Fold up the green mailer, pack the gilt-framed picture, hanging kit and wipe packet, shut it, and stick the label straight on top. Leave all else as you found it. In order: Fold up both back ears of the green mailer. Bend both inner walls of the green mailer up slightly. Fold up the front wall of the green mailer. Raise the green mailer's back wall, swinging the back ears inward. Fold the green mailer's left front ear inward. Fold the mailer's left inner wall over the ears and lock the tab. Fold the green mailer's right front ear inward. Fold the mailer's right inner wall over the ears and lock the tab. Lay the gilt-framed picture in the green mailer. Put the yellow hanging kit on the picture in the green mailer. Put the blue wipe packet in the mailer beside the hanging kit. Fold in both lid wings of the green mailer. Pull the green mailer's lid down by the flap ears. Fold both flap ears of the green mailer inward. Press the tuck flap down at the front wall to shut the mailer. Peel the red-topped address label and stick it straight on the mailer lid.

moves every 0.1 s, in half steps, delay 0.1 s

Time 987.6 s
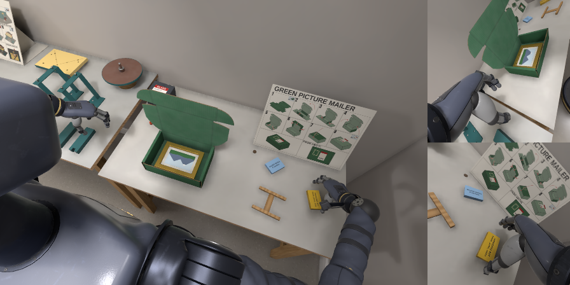C558 R614703317499600500503500600096t515488623i521605624m504606625r487607622l472603603e565639235 L396663368500600500414500448064t515493625i523414625m506414625r490460566l478461560e316581315

hold
hold
hold
hold
hold
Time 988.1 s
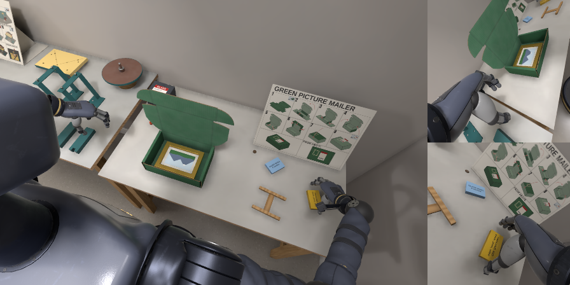C558 R613705317500600500503500600096t515488623i521605624m504606625r487607622l472603603e564640236 L396663367500600500414500448064t515493625i523414625m506414625r490460566l478461560e316581315

hold
hold
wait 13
R500518500t500504501i500496501m500495500r500495500l500498501
R500536502
R500544502i500497501
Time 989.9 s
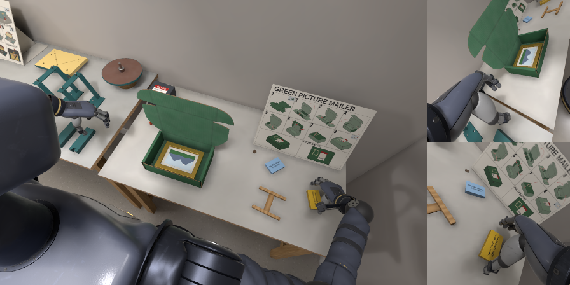C558 R613708317499600500503500600096t515490623i521603625m504603625r487604622l472601604e563642238 L396663367500600500414500448064t515493625i523414625m506414625r490460566l478461560e316581315

R500538502t500502501
R500524500
hold
hold
hold
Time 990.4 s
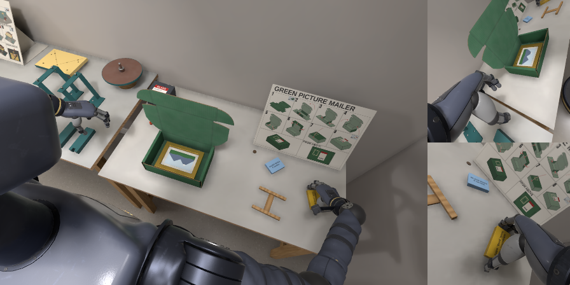C558 R614715318499600500503500600094t515492624i521602625m504601625r487602622l473599605e562644241 L396663368500600500414500448064t515493625i523414625m506414625r490460566l478461560e316581315

Rt500507500i500491500m500491500r500493500l500495502
Rt500511500i500488500m500488500r500489500
Rt500510500i500494500m500495500r500490500l500495502
Rt500499499m500496500r500496500
Rt500504501i500497501m500499500r500501500l499499501
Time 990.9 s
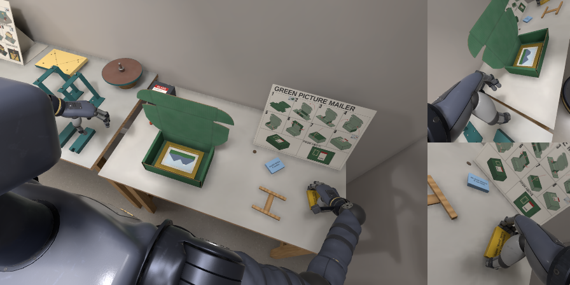C558 R614715317500600500503500600078t516500625i521593625m504593625r487592622l473590609e562644241 L396663368500600499414500448064t515493625i523414625m506414625r490460566l478461560e316581315

Rt499511501i500493500m500496500r500499500
Rt500518501i500491500m500496500
hold
Rt501517500i500490500m500494499r500498500l500498500
hold
Rt500517500m500494500
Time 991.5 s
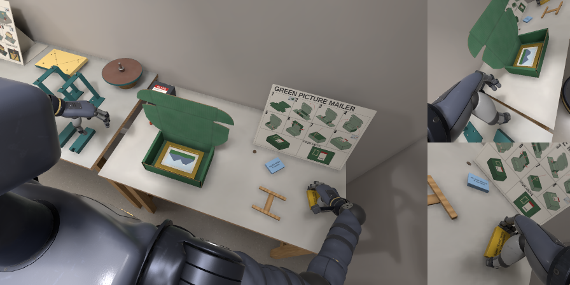C558 R614715317500600500503500600075t516501625i521591625m504591625r487592622l473587609e562644241 L396663368500600499414500448064t515493625i523414625m506414625r490460566l478461560e316581315

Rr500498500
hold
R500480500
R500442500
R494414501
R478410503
